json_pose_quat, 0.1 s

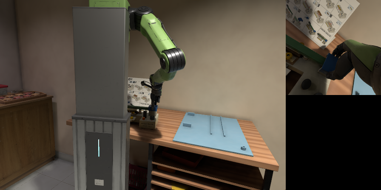R 208 -238 934, 0 5 -100, 100 -8 -1, 54, tips 14 11 125, 24 80 125, 6 81 125, -10 43 56. Base. Camera -925 -274 1235, 98 9 -20, 10 -99 4
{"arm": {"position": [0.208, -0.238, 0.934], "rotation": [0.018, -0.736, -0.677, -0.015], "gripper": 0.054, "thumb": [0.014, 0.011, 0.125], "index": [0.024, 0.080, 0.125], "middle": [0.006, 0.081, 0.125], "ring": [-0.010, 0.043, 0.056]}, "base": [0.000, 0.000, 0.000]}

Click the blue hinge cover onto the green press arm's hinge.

{"arm": {"position": [0.202, -0.240, 0.921], "rotation": [0.021, -0.736, -0.677, -0.011], "gripper": 0.039, "thumb": [0.020, 0.064, 0.105], "index": [0.022, 0.053, 0.119], "middle": [0.005, 0.055, 0.117]}}
